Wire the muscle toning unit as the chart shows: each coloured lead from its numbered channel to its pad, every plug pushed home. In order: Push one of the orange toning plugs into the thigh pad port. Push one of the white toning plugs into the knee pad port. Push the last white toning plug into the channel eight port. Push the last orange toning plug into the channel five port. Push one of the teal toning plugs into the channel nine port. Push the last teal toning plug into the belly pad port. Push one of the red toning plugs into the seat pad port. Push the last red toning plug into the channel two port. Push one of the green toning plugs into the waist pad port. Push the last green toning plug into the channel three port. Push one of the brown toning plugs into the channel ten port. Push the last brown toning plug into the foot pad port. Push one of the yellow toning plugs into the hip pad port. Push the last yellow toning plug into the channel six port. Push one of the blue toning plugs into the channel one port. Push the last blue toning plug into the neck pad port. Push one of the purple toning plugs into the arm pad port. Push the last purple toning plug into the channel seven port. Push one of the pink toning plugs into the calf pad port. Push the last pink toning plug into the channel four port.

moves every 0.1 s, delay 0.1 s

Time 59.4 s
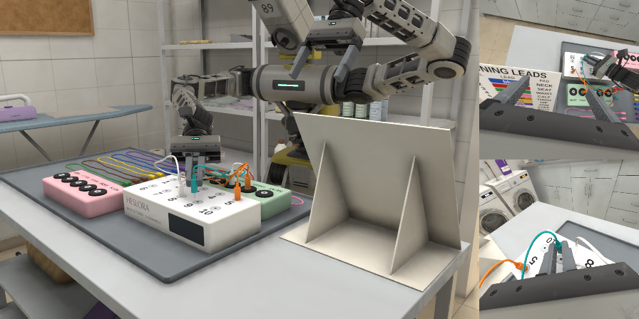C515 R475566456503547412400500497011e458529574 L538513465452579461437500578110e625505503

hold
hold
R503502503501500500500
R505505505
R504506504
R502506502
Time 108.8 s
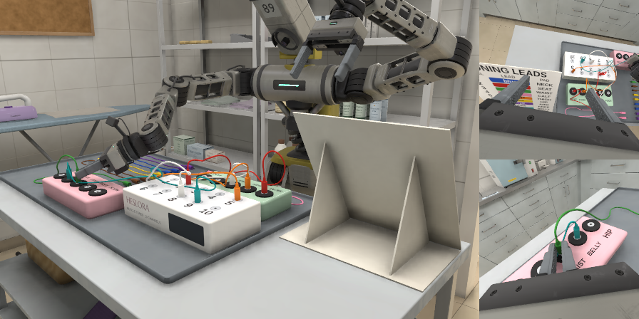C515 R394576508410542486484500599011e448530583 L539513466452579461437500578110e625505503

R500503500501499499500
R500499500
R500498500
hold
hold
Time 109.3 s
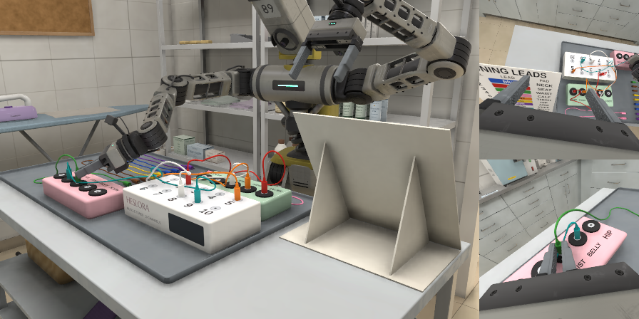C515 R394575507411543486484500599011e447529584 L538513465452579461437500578110e625505503

hold
R500495500
R500490500
R500485500
R500486500
R497493502
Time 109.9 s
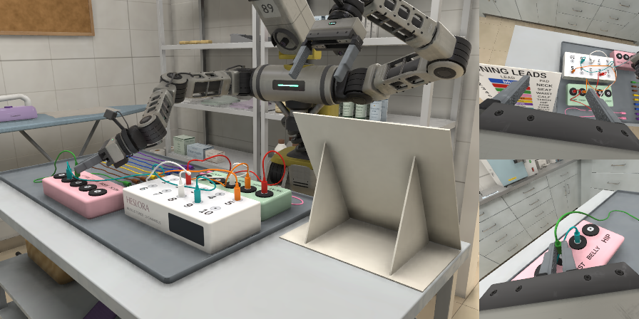C515 R394571507411543486484500599011e447527584 L538513466452579461437500578110e625505503

R493496504
R494498504
hold
hold
hold
hold
